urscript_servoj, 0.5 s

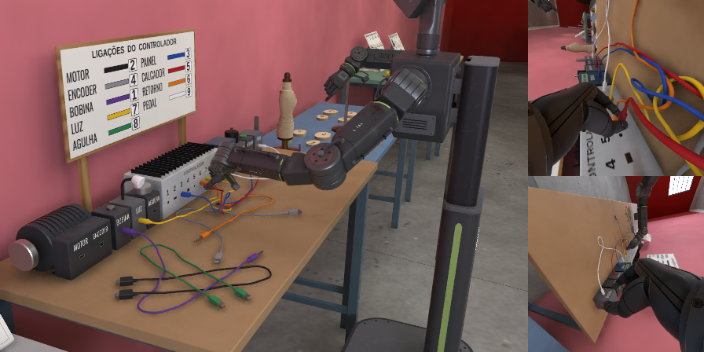R joints 118 95 -117 109 126 -57 -104, 450 -368 224, 58 5 -81, -9 100 0, 14, tips 12 21 104, 13 58 105, 6 36 62, -8 34 55, -18 33 50. L joints 34 47 -33 75 98 -50 -114, 615 300 54, 69 -3 -72, 2 100 -2, 3, tips 14 -27 105, 14 -48 106, 6 -38 53, -9 -36 47, -19 -35 43. Torso joints 761. Base. Camera -164 1731 652, 36 -87 -33, -92 -39 2
servoj([2.0532, 1.6543, -2.0376, 1.9026, 2.1966, -0.9998, -1.8105]) # right
rq_move(212) # right
set_thumb([0.012, 0.021, 0.104]) # right
set_index([0.013, 0.058, 0.105]) # right
set_middle([0.006, 0.036, 0.062]) # right
set_ring([-0.008, 0.034, 0.055]) # right
set_little([-0.018, 0.033, 0.050]) # right
servoj([0.5891, 0.8246, -0.5715, 1.3013, 1.7149, -0.8730, -1.9870]) # left
rq_move(246) # left
set_thumb([0.014, -0.027, 0.105]) # left
set_index([0.014, -0.048, 0.106]) # left
set_middle([0.006, -0.038, 0.053]) # left
set_ring([-0.009, -0.036, 0.047]) # left
set_little([-0.019, -0.035, 0.043]) # left
set_torso([0.761])
set_base([0.000, 0.000, 0.0000])

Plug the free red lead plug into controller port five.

servoj([2.0535, 1.6560, -2.0371, 1.9040, 2.1962, -1.0007, -1.8103]) # right
rq_move(210) # right
set_thumb([0.013, 0.021, 0.104]) # right
set_index([0.012, 0.057, 0.105]) # right
set_ring([-0.008, 0.033, 0.055]) # right
set_little([-0.018, 0.033, 0.049]) # right
servoj([0.7053, 0.7455, -0.5948, 1.1082, 1.7280, -0.9964, -2.0723]) # left
rq_move(255) # left
set_thumb([0.014, -0.040, 0.100]) # left
set_index([0.015, -0.036, 0.102]) # left
set_middle([0.006, -0.038, 0.054]) # left
set_ring([-0.009, -0.037, 0.046]) # left
set_little([-0.018, -0.035, 0.043]) # left
set_base([0.000, 0.000, 0.0002])
